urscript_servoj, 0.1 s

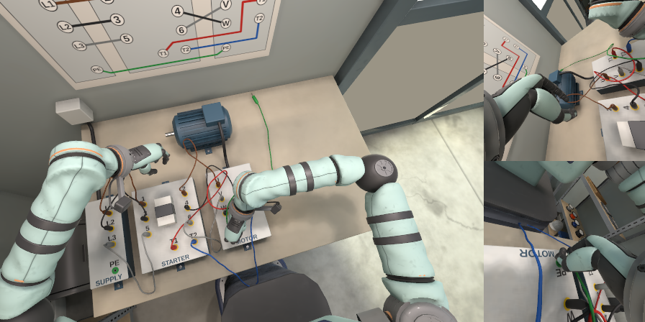R joints 96 35 -79 102 141 -71 -39, 353 60 69, -1 1 -100, -71 70 1, 0, tips 30 55 86, 17 35 51, 5 34 54. L joints 83 70 -44 94 130 -89 13, 548 201 226, 0 0 -100, -54 84 0, 10, tips 13 -23 104, 13 -55 106, 6 -37 62. Torso joints 198. Base. Camera 331 86 781, 30 -14 -94, -27 -96 6
servoj([1.6805, 0.6110, -1.3743, 1.7800, 2.4591, -1.2427, -0.6812]) # right
rq_move(255) # right
set_thumb([0.030, 0.055, 0.086]) # right
set_index([0.017, 0.035, 0.051]) # right
set_middle([0.005, 0.034, 0.054]) # right
servoj([1.4533, 1.2173, -0.7746, 1.6412, 2.2626, -1.5610, 0.2356]) # left
rq_move(222) # left
set_thumb([0.013, -0.023, 0.104]) # left
set_index([0.013, -0.055, 0.106]) # left
set_middle([0.006, -0.037, 0.062]) # left
set_torso([0.198])
set_base([0.000, 0.000, 0.0000])

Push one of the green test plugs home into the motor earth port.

servoj([1.6695, 0.6076, -1.3896, 1.7783, 2.4310, -1.2386, -0.6873]) # right
set_thumb([0.029, 0.055, 0.085]) # right
set_index([0.018, 0.036, 0.055]) # right
set_middle([0.004, 0.033, 0.052]) # right
servoj([1.4581, 1.2150, -0.7756, 1.6359, 2.2644, -1.5647, 0.2359]) # left
rq_move(223) # left
set_index([0.013, -0.055, 0.105]) # left
